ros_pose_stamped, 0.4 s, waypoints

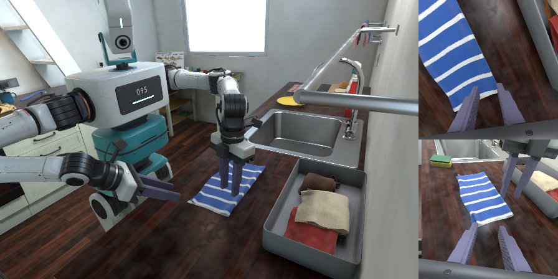R 399 -170 1006, 36 71 -61, 90 -45 0, 43. L 524 -52 987, -6 -3 -100, 96 -29 -5, 36. Base. Camera 823 -566 1444, -52 73 -44, 83 55 -6
right_pose: {position: {x: 0.3992, y: -0.1702, z: 1.0059}, orientation: {x: -0.761, y: -0.473, z: -0.378, w: 0.233}}
right_gripper: {position: 0.0427}
left_pose: {position: {x: 0.5236, y: -0.0521, z: 0.9874}, orientation: {x: -0.801, y: -0.598, z: 0.031, w: 0.008}}
left_gripper: {position: 0.0360}
base: {forward: 0.0000, left: 0.0000, turn_left: 0.000}

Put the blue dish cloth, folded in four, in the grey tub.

right_pose: {position: {x: 0.3976, y: -0.1740, z: 1.0022}, orientation: {x: -0.751, y: -0.451, z: -0.413, w: 0.250}}
left_pose: {position: {x: 0.5322, y: -0.0731, z: 0.9657}, orientation: {x: -0.809, y: -0.587, z: 0.030, w: 0.009}}
left_gripper: {position: 0.0390}
base: {forward: -0.0001, left: -0.0001, turn_left: 0.000}
